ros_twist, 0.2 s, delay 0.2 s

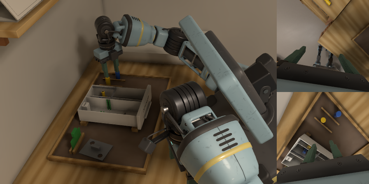R 473 -587 126, -1 0 -100, -90 -44 1, 43. L 412 131 282, 0 0 -100, 0 -100 0, 110. Base. Camera 586 615 903, -14 -79 -60, -97 23 -7

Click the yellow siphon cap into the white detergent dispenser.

right_twist: {linear: {x: 0.022, y: -0.136, z: -0.090}, angular: {x: -0.02, y: 0.03, z: -0.43}}
right_gripper: {position: 0.043}
left_twist: {linear: {x: 0.000, y: 0.000, z: 0.000}, angular: {x: 0.00, y: 0.00, z: 0.00}}
left_gripper: {position: 0.110}
cmd_vel: {linear: {x: 0.000, y: 0.000}, angular: {z: 0.00}}
